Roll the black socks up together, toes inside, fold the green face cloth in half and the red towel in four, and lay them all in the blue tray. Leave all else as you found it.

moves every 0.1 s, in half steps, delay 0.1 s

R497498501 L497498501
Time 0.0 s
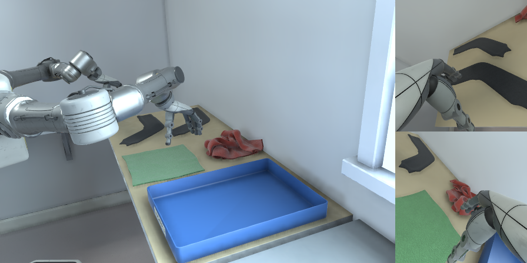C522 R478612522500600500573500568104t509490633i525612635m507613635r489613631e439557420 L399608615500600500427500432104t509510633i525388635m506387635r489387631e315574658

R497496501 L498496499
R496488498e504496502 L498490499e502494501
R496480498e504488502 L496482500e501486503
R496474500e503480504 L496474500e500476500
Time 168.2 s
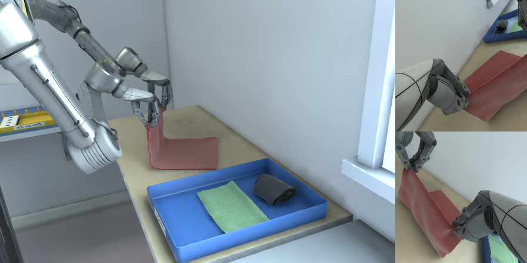C522 R451602531514599505593485533000t517539635i528554636m509555637r489551632e433583437 L457602585514599497403514520001t516466634i525449634m505448636r489449631e356512620

R526504489500506500500t504532486 L523504492t503472489
R545508486501508498500t504532486 L538508487499496497500t503472489
R561512482502510496500t504532486 L551512482500494496500t503472489
R571518479502512496500t504532486e528492485 L560518481500494496500t503472489
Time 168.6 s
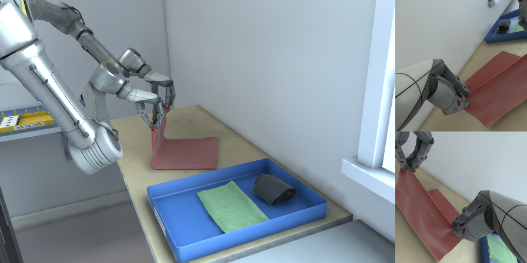C522 R457603529515599504594485529000t517539635i528554636m509555637r489551632e434583436 L462603583515599497403515518001t516466634i525449634m505448636r489449631e360515619

R576522479502512496500t504532486e530490484 L564522481500496496500t503471489
R575526485502510494500t504532486e528490485 L567526484500496494500t503471489
R573532487503506493500t504532486e526492485 L567530489501498492500t503472489
R569540489503502493500t504532486e526492485 L564538492501500492500t503472489
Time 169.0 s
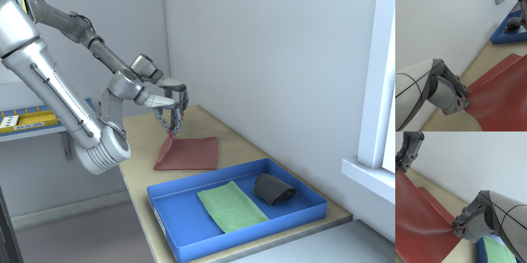C522 R473608526518598503596482521000t517539635i528554636m509555637r489551632e440581432 L476609580518598497403518514001t516466634i525449634m505448636r489449631e370525615

R566546492503500493500t504532486e525490486 L561544493499500493500t503472489
R563550493503500493500t504532486 L559550494499498493500t503472489
R557552493503500493500t504532486 L554554494501498492500t503472489
R546554493502500494500t504532486 L545556495500500494500t503472489
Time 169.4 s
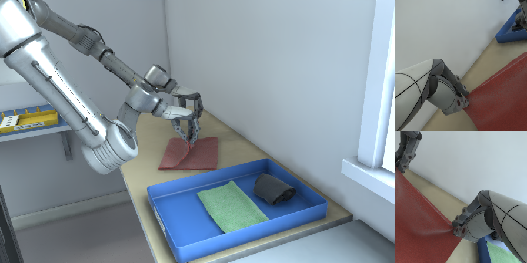C522 R487618525522597504595477520000t517539635i528554636m509555637r489551632e445580429 L491618579522597496404523514001t516466634i525449634m505448636r489449631e379538608

R535548495t504532486 L534548497500500496500t503472489
R524536495t504532486 L520534498t503472489
R512520496501500498500t504532486 L508520497t503472489
R503508497t504532486 L503508497t503472489
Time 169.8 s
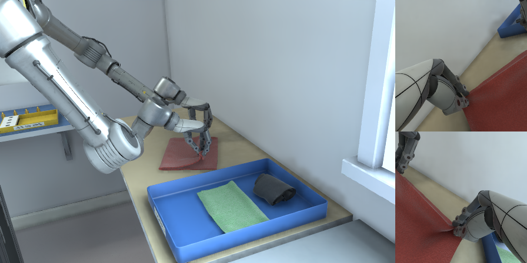C522 R496629525524597505595475520000t517539635i528554636m509555637r489551632e446579429 L499629579525597496404525514001t516466634i525449634m505448636r489449631e385548599

Rt504532486 Lt503472489
Rt504532486 Lt503472489
Rt504532486 Lt503472489
Rt504532486 Lt503472489
Rt504532486 Lt503472489
R500498500t504532486 L498496499t503472489
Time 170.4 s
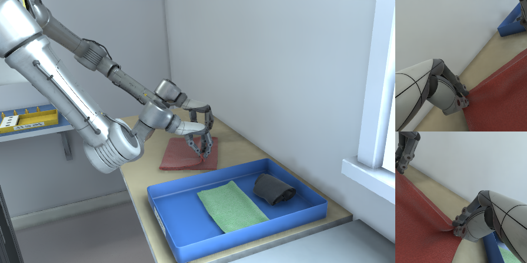C522 R497630525525597505595474520000t517539635i528554636m509555637r489551632e445579430 L500630579525597496404526513001t516466634i525449634m505448636r489449631e385550598

Rt504532486 L500496500t503472489
Rt504532486 Lt503472489
Rt504532486 Lt503472489
Rt504532486 Lt503472489
Rt504532486 Lt503472489
Rt502523491i495490496m497494496r500506501 Lt502479493i498507497m501502497r500494501
Rt499501498i498508501m499511499r500515501 Lt499498498i501487502m501487499r500484501
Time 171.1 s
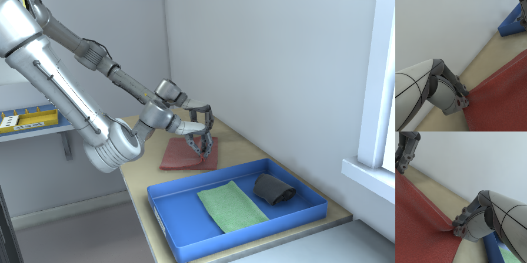C522 R497630525525597505595474520000t517539635i528554636m509555637r489551632e446579430 L500630579525597496404526513001t516466634i525449634m505448636r489449631e386550598

Rt497481499i498527500m500524499r500528501 Lt497514500i503471502m501475500r500474501
Rt496475500i499528500m499525499r500528500 Lt497519500i500469500m500473500r500474499
Ri499523498m498519498r500517499 Lt497518501i499478499m500480500r500484499
Rt499491500i499509499m498508499r500507498 Lt499508500r500491499
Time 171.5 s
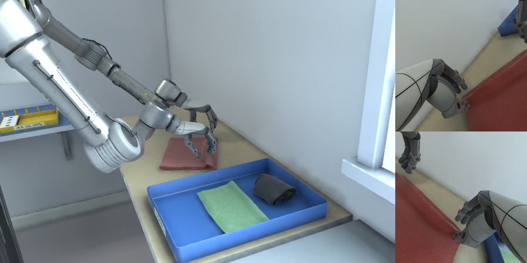C522 R497630525525597505595474520035t514525634i526576636m508577636r489578633e446579430 L500630579525597496404526513035t514476634i527424636m507425636r489424632e386550598

Rr500502499 Lt500502500i499498500
Ri499500500
Rt500501500i500499500
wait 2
R499496497
hold
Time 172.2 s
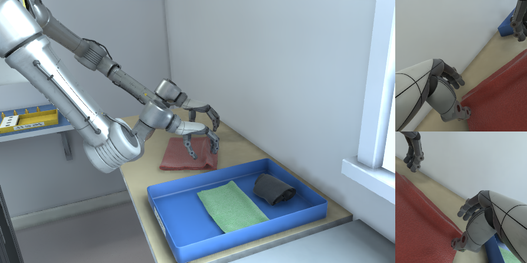C522 R497630525525597505595474520052t513517634i525585635m506585635r489585631e446579430 L500630579525597496404526513051t513483634i525416636m507415635r489415631e386550598

hold
R499494497502496501500 L498492499502498501500
R500486496501492503500e518492488 L500486500501496503500
R502478494498486504500 L501478498500492504500
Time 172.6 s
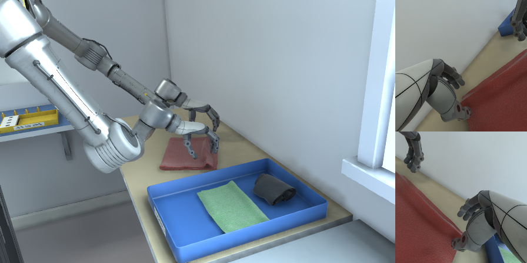C522 R497630525525597505594474521051t513517634i525585635m506585635r489585631e446579429 L500630579525597496404525513051t513483634i525416636m507415635r489415631e386549599

R504472495498478506500 L500472496500488506500
R505474498497470507500 L492472494501482509500e512468518
R504480502496466509500 L482474491501476509500e505476515
R500484506497464507500 L476482486499472508500e497492507
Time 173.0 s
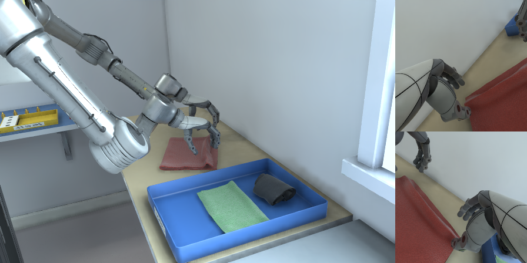C522 R497625525520598507591479536051t513517634i525585635m506585635r489585631e452576424 L499625579521598499402521504051t513483634i525416636m507415635r489415631e387544602

R498488510498464506500 L472488484500472506500e494502500
R497494512496462505500 L469492481500472506500
R499494513495462507500 L469492481500470506500
R500494511497464507500 L469494481500470506500
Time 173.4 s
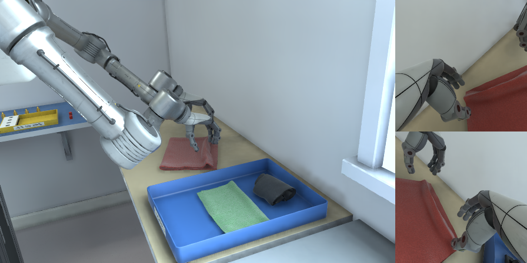C522 R497623527514599508578484560051t513517634i525585635m506585635r489585631e460571419 L493622576516599501403516483051t513483634i525416636m507415635r489415631e384544603

R498494510498464506500 L471492482500472506500
R499494513498462506500e550456499 L469494481499472508500
R498496514498462506500e552450506 L470496479499472508500
R500498515496464505500 L471498475500470506500
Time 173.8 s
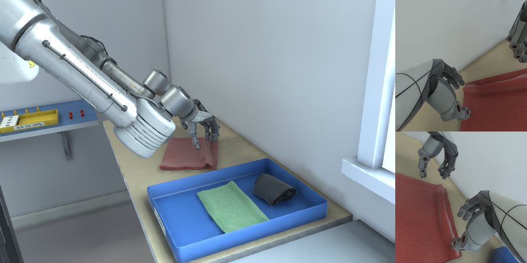C522 R497622530508599508559489580051t513517634i525585635m506585635r489585631e469563418 L487621573511599503408511462051t513483634i525416636m507415635r489415631e382547602

R499498517497464503500 L471500471500470504500
R499500519497462503500 L471504466500472504500e510528476
R497502523497462503500 L474506463498472504500e513528473
R499504523497462501500 L474508463498472504500
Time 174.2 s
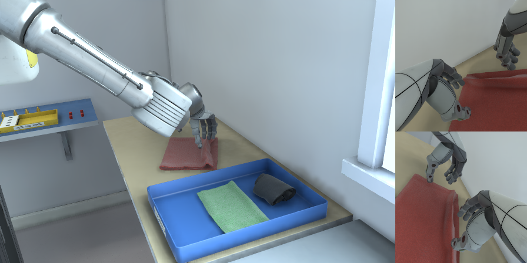C522 R496623534503600507535493593051t513517634i525585635m506585635r489585631e479553422 L480621568507600504419508442051t513483634i524416636m507415635r489415631e383552598

R499504523497462501500 L475508462498472504500
R497502523497464501500 L474506463499472502500
R497502523497464501500 L472506463499472502500
R498502521497464501500 L474506463498474504500
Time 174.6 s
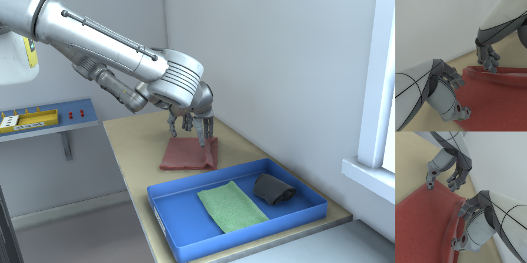C522 R496624540501600505508495600051t513517634i525585635m506585635r489585631e486540432 L475623560504600503433505426051t513483634i524416636m507415635r489415631e383560591

R502500520497468501500e514414592 L477506467498476504500
R506500518496470498500e497444581 L478506469499478502500e511522468
R499500519496470498500e483490558 L478506469499478502500
R491498518497474501500e477524536 L481504473498480504500
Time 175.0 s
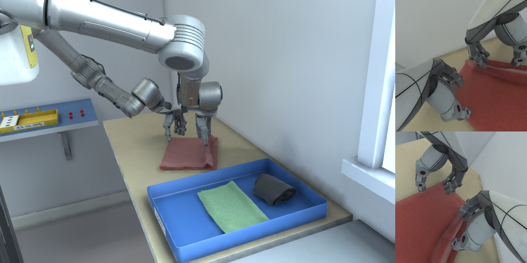C522 R497625545501600503483497598051t513517634i525585635m506585635r489585631e489525448 L470625553502600502447503415051t513483634i525416636m507415635r489415631e384566583

R490498509497480503500 L485502479499486502500
R495498502497488501500 L491500485500492500500
L497500492
hold
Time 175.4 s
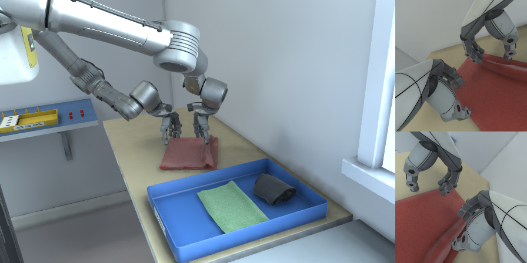C522 R496626547499600502468498595051t513517634i525585635m506585635r489585631e485529453 L467626549501600501457502410051t513483634i525416636m507415635r489415631e384569579

R496498498500500500500
hold
R497498497
R497500497 L496502498
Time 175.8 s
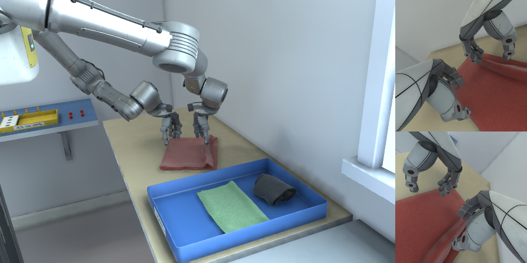C522 R496626548499600502468498595051t513517634i525585635m506585635r489585631e485529453 L467626549501600501457502410051t513483634i525416636m507415635r489415631e385570578

R497508497 L494508498
R494518498 L492518499
R493530497 L489532500
R494538498 L487540501
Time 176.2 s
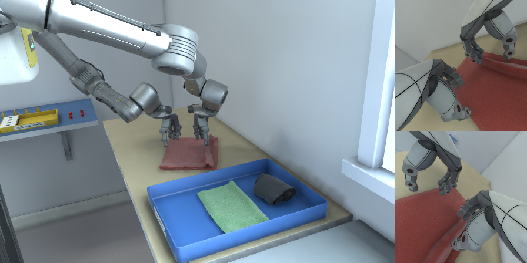C522 R496628548499600502468498595051t513517634i525585635m506585635r489585631e484531454 L466628549501600501457502410051t513483634i525416636m507415635r489415631e384570578

R494540500 L485540500
R494534498 L489534500500500500500e497504497
R496526498 L494528500
R499518497 L496520498
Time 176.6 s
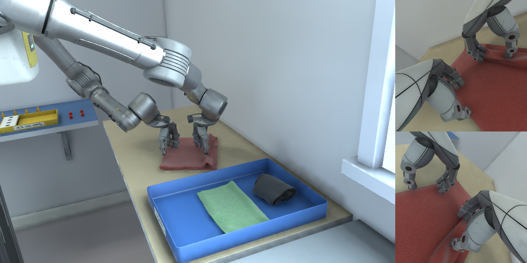C522 R495637548499600502468498595051t513517634i525585635m506585635r489585631e478539456 L463637550501600502457502410051t513483634i525416636m507415635r489415631e381572577

R496516494 L498512499
R498508495m501500500 L499508497
Rt500499500
Rm501499500
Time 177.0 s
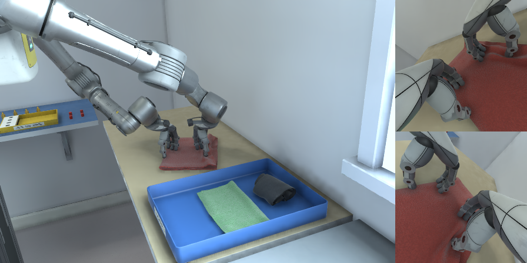C522 R495639548499600502468498595051t513518634i525585635m506585635r489585631e476541458 L463639550501600502457503410051t513483634i524416635m506415635r489415631e381572576

Li501500500
Lt500500501i501499500
Rt500502500i500497500m500497500r500497500 Lt501496501i500503500m500502501r500503500
Rt501504500i500495500m500495500r500495500 Lt501495500i500505500m500504500r500505500
Rr500495500 Lt501495500m500504500r500505500
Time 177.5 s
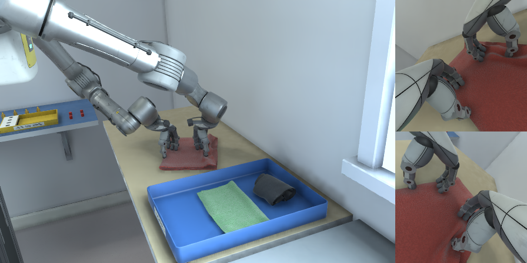C522 R495639548500600502468498595050t513518634i525584635m507584635r489584631e476541458 L463639550502600502457503410050t513482634i525417635m506416635r489416631e381572576

Ri500495500m500496500r500495500 Lt501495500i500505500m500505500r500505500
Rt501504500i500495500m500496500r500495500 Lt501496500i500505500r500505500
Ri500495500m500496500r500495500 Lt501495500i500505500m500504501r500505500
Rt501505500i499495500m500496500r500495500 L496508498t501495500i500505500m500504500r500505500
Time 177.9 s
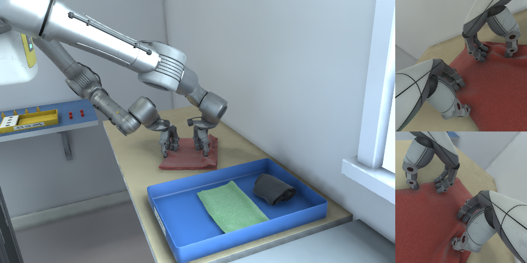C522 R495639548499600502468498595045t513518634i525579635m507579635r489577631e476541458 L464639550502600502457503410041t514478634i525421635m506421635r489423631e381572576

Ri499495500m500496500r500495500 Li500505500m500505500r500505500
Ri499495500m500496501r500495500 Lt501495500i500505500m500505500r500505500
Rt501505500i500494500m500496501r500495500 Lt501495500i500506500r500505500
Rt501505500i500494499m500496500r500495500 Lt501495500i500506500m500505500r500506500
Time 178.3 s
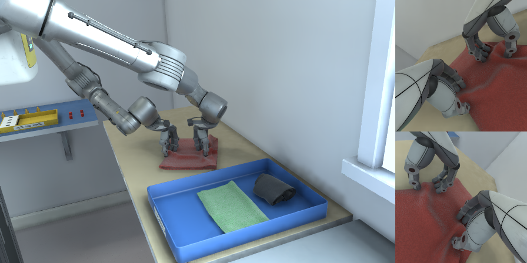C522 R495639548499600502468498595040t514520634i525576636m507575635r489571632e476541458 L464639550502600502457503410032t515474634i525425636m507425635r489429632e381572576

Rt501506500i500493499m500495500r500494500 Lt501495500i500506500m500505500r500506500
Ri499493500m500495500r500494500 Lt501495500i500507500m500505500r500506500
Rt501506500m500495500r500494500 Lt501495500i500507499m500505500r500506500
Rt501506500i499493500m500495500r500494500 Lt501495500i500508499m499505500r500506500
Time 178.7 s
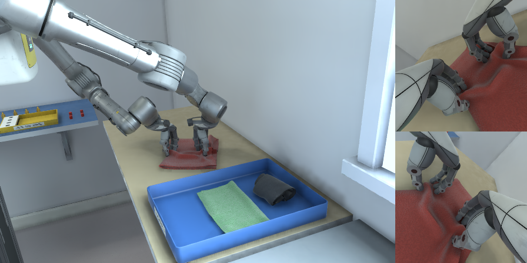C522 R495639548499600502467498595032t514522634i526572636m507570635r489564632e476541458 L464639550502600502457503410023t515468635i525430636m507429635r489437632e381572576

R500508496t501506500i499497499m500495500r500494499 Lt501495500i499502499m499505500r500506500
Rt501507500m500495500r500494499 Lt501494500m499506500r500506500
Rt501507500m500495500r500494500 Lt501494500r500506499
Rt501508500m500494500r500495500 Lt501494500m500501500r500506499
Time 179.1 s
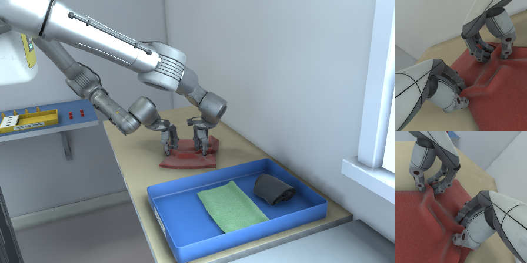C522 R494639548499600502467498595026t514526635i525570636m507566636r489558631e476541458 L464639550502600502457503410015t516463635i525432635m507433636r489443632e381572576

Rt500502500m500494500r500494500 Lt501493499
Rt501507499i499497499m500498499r500503499 Lt501492499
Rt502519495i499491497m499495497r500506499
Rt503529491i498486496m499492496 Li500501500
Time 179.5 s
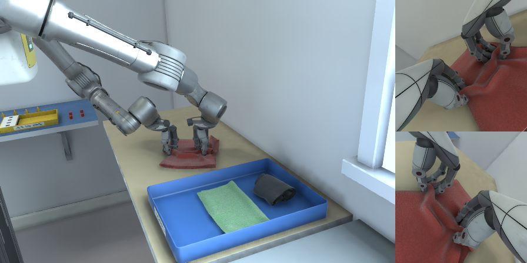C522 R495639548499600502467498595021t515529635i525569635m507563636r489555631e476541458 L464639550502600502457503410011t517459635i525431635m507432636r489448631e381572576

Rt503529489i498485495m499491496 Lt501489496i499506498m500505498r500490500
Rt502522491 Lt502479491i499512496m499508497
Rt502521491i499488496r500499501 Lt503471486i498517494m499511496
R500500496t502521491 L494504498t503473488
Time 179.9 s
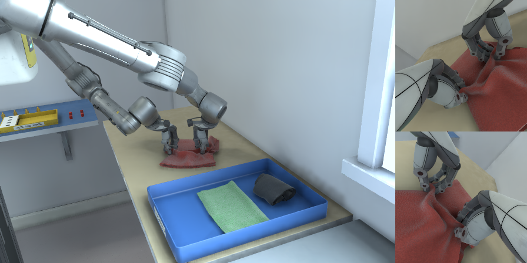C522 R494639548499600502467498595006t517540632i524564634m506561634r489559631e475541458 L464639550502600502457503410005t518454634i525433635m507432635r489441630e381572576

R500492496t502521491i498487496m500491497 L494494498t503474488
R502478496t502521491r500499500e518478494 L494480498t503475488
R502458496t502522491m500490496e529462488 L494460498t503475488
R500442496t502523491i498487495m499490496r500498500 L496446498t503475488
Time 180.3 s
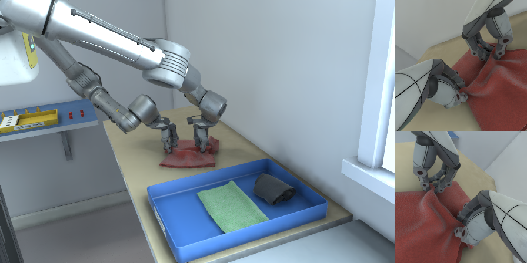C522 R495636548499600502468498595005t517541632i524562634m507561635r489558632e478539457 L463636550501600501457502410004t518454634i525434635m506433635r489439631e381572577

R496438494t502523491 L499442497t503475488e512484513
R497444497t502523491m499489496 L499450497t503475488e514484512
R497458497t502523491i499486495r500499499 L501464498t503475488
R497476497t502523490 L500478500t503475488
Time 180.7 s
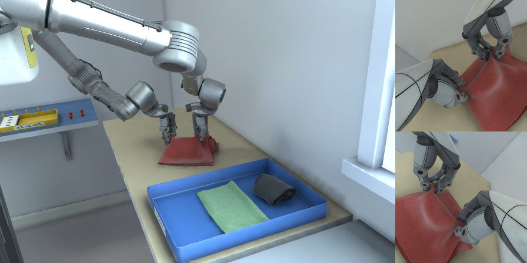C522 R495625548500600502468498595004t517541633i524563634m507561636r489557632e485528453 L463625550501600501457502410003t518454634i525434635m506434635r489439631e382570580

Rt502524490i498485495m499488495r500498500 Lt503475488
R497494497t502524490 Lt503475488
Rt502524490 Lt503475488
Rt503525489i498485494m499488495 Lt503475488
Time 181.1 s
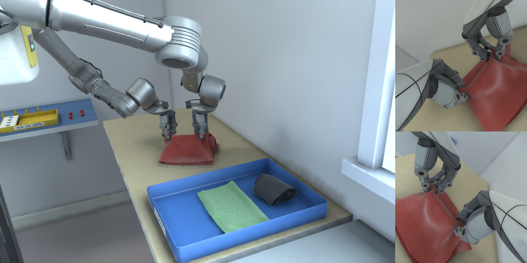C522 R494623548499600502468498595004t517541633i524562635m507560636r489555632e486526452 L464623550501600501457502410003t518454634i525434635m506434635r489439631e382569580

R499498497t503525489r500499500 Lt503475488
Rt503526489 Lt503475488
Rt503526489 L497500497t503475488
Rt503526489m500488494 Lt503475488
Rt503526489 Lt503475488
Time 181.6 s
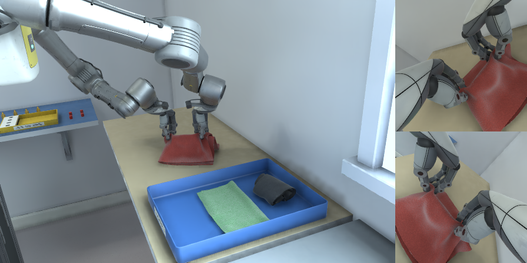C522 R495623548499600502468498595004t517541633i524561635m506560637r489554632e486526452 L463623550501600501457502410003t518454634i525434635m506434635r489439631e382569580

Rt503526489 Lt503475488
Rt503526489i498485494 Lt503475488
R497496497t503526489 L499498497t503475488
R498484495500502500500t503526489r500499499 L499486497t503475488
R499470493t503526489 L499470497500502500500t503475488
R499444493498504499500t503526489 L498446495t503475488
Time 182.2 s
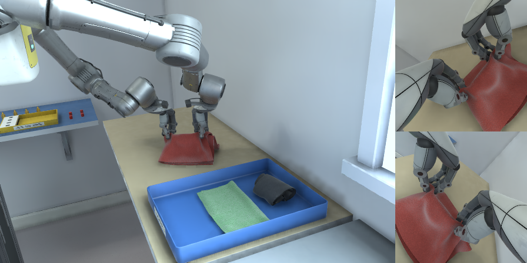C522 R495621548499600502469498595004t517541633i524561635m507560637r489554631e487525452 L463622550501600501457502410003t518454634i525434635m506434635r489439631e382569580

R498424488498506499500t503526489e528422490 L499426493499504502500t503475488e518482514
R498410480498510499500t503526489m499487494 L500412489499508502500t503475488e525476517
R496408468498514499500t503526489e527396476 L501408483499510502500t503475488e529476514
R494416452498520499500t503526489e526422446 L501418472499516502500t503475488e531478508
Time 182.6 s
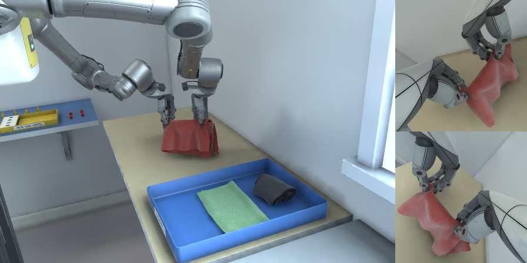C522 R495605545500600500474500597004t517541634i525561635m507560637r489554631e493508450 L464605548501600500453501412003t518454634i525434635m506434635r489439631e385566583

R491428433499526502500t503526489e528472406 L501430461499524502500t503475488e532478507
R487442415501532503500t503527489e523516369 L503440450499532502500t503475488
R490452403501536503500t503527489 L505450441501536503500t503475488
R490462399500536500500t503527489i498485494r500499500 L506460438502536501500t503475488
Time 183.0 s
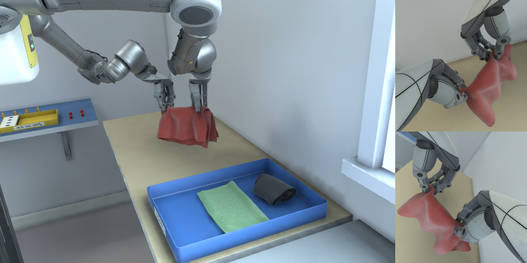C522 R493591530500600500495500600004t517541634i525561635m506560637r489554631e499500430 L464591539500600500437500423003t518453634i525434635m506434635r489439631e391561585

R489470400500534500500t503527488 L505470435500534500500t503475488
R487480400499534502500t503527488i497484494 L505480431498534499500t503475488e537488485
R486488397499534502500t503527488m499486494r500499500 L506486427498532499500t503475488m500508497e540490482
R486494393499532502500t503527488 L508492423497532501500t503475488i498515495e540492475
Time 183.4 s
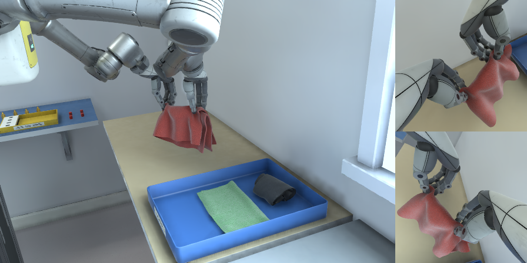C522 R492585509500600500520500598003t517541634i525560635m506560637r489553631e498506403 L466585525500600501419501441003t518453634i525434635m506435635r489439631e399559583

R486496393500532500500t503528488r500499500 L508494421499532502500t503475488e539494473
R488496393498532499500t503528488r500498500 L507494421500532500500t503475488e538494470
R486498393497530501500t503528488i497484493 L505496420498530499500t503475488e538496466
R485500394497528501500t503528488m500486493 L508496417498528499500t503475488e539496462
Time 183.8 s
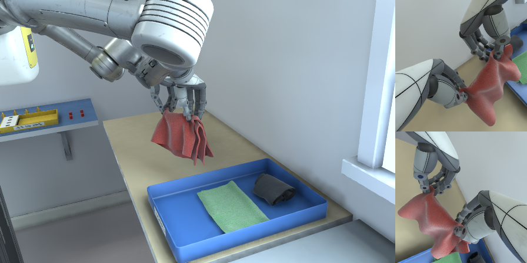C522 R489584486500600501543499590003t517540634i525560635m506559637r489552632e491510380 L468584508500600501408500462003t518453634i525434635m506435635r489439631e408558576

R485502394498526499500t503528488 L507500414498526499500t503475488e540496456
R487504395498526499500t503528488 L506502412498526499500t503475488e539496451
R484506396499524502500t503528488 L506504412498524499500t503475488e538496451
R483506398497522501500t503528488 L503504413497522501500t503475488
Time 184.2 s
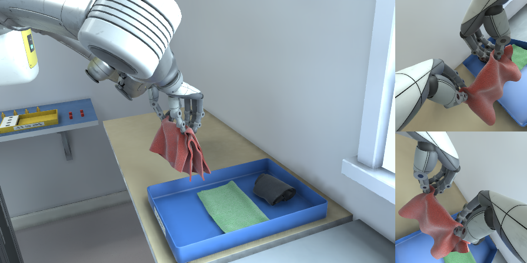C522 R487584463500600501560499580003t517540634i525560635m508559637r489552632e479509360 L471585489500600501402500481002t518453634i525434635m506435635r489439631e417557566

R481506399497520501500t503528488 L499504413499520502500t503475488
R475508403497516503500t503528488 L492508415498516504500t503475488
R471510408494512504500t503528488 L483510415498512506500t503475488e522504436
R471510419493510506500t503528488 L480510423498508506500t503475488e517502438
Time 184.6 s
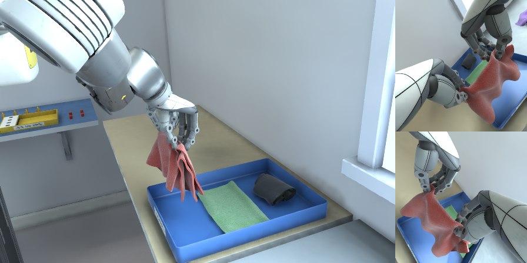C522 R483586441499600499570501571003t517540634i525560635m508559637r489552632e465502343 L470587469497600500400497494002t518453634i525434635m506435635r489439631e424557553

R473510428493506506500t503529488 L479510431498506506500t503475488e512504440
R479508446496504505500t503529488 L483508447498504506500t503475488
R484506465t503529487 L488504467498502504500t503475488
R492502484497502501500t503529487 L493502486t503475488
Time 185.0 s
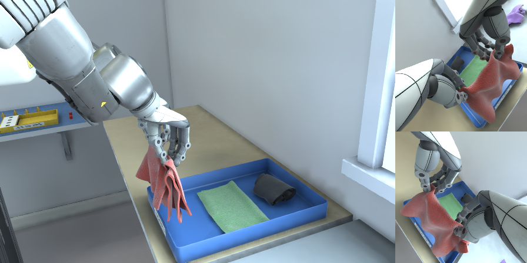C522 R478588427495600496573506568003t517540634i525560635m508559637r489552632e455494335 L467588455493600500400493498002t518453634i525434635m506435635r489439631e427558540

Rt503529487 Lt503475488
Rt503529487 Lt503475488
Rt503529487 Lt503475488
Rt503529487 Lt503475488
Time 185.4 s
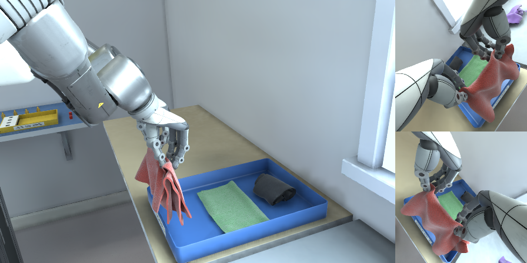C522 R478589426495600495573507568003t517540634i525560635m508559637r489552632e454492335 L466589454493600500400493498002t518453634i525434635m506435635r489439631e427559539

Rt503529487 Lt503475488
R496498500t503529487 Lt503475488
R495498502t503529487 L496498505t503475488
Rt503529487 Lt503475488
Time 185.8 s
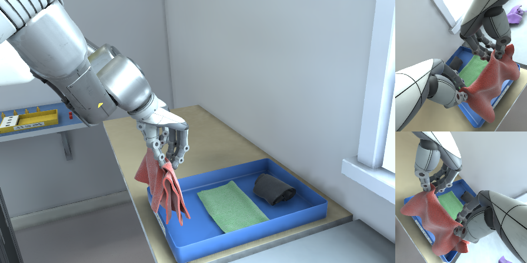C522 R478589425495600495573507568003t517540634i525560635m508559637r489552632e454492335 L466589454493600500400493498002t518453634i525434635m506435635r489439631e427559539

Rt503529487 Lt503475488
Rt503529487 Lt503475488
Rt503529487 Lt503475488
Rt503529487 Lt503475488
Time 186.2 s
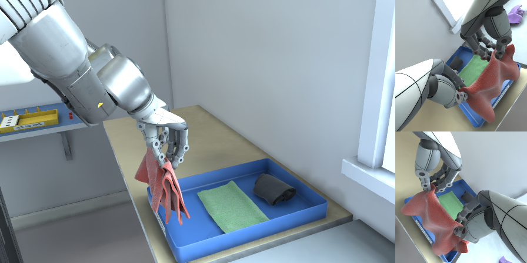C522 R477589426495600495573507568003t517540634i525560635m508559637r489552632e454493335 L466589454493600500400493498002t518453634i525434635m506435635r489439631e427559539

Rt503529487 Lt503475488
Rt503529487 Lt503475488
Rt503529487 Lt503475488
Rt503529487 Lt503475488
Rt503529487 Lt503475488
Rt503529487 Lt503475488
R496504500499500502500t503529487 L496504500501502503500t503475488
R496512500497500503500t503529487 L496512500t503475488
R496524500496500505500t503529487 L496524500500500506500t503475488
R496538500493500508500t503529487 L496540500500500511500t503475488
